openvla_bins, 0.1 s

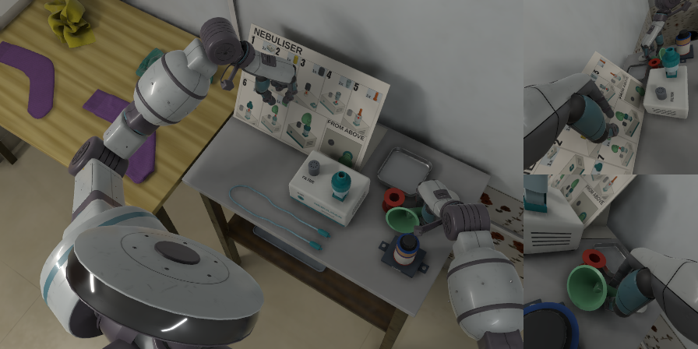R 425 102 1518, 2 45 89, -7 -89 45, 6, tips 22 43 153, 22 84 154, 9 55 83. L 44 -197 1486, 10 48 87, -99 15 3, 5, tips 21 -40 153, 24 -76 155, 9 -54 93. Base. Camera 2220, -9 -47 -88

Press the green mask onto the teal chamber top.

129 126 122 128 127 129 0 128 128 128 128 128 128 128 128 127 128 128 128 128 128 128 10 128 128 128 128 128 128 128 128 128 128 128 128
